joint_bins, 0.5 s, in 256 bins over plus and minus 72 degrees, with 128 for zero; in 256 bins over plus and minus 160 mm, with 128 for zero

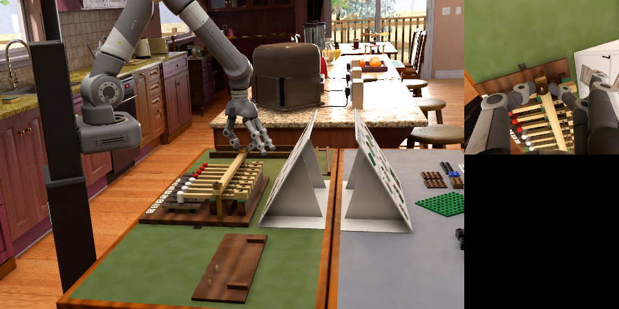R joints -11 27 -27 119 9 44 13, 515 -93 136, 0 0 -100, 60 -80 0, 22, tips 0 -23 175, 30 103 173, 0 22 178, -30 100 175. Torso joints 788. Base. Camera -164 -1785 627, 34 90 -27, 93 -37 -6

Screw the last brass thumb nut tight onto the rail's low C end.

127 128 127 128 129 128 131 12 128 123 131 128 127 130 128 135 132 128 128 128 128 128 128 128
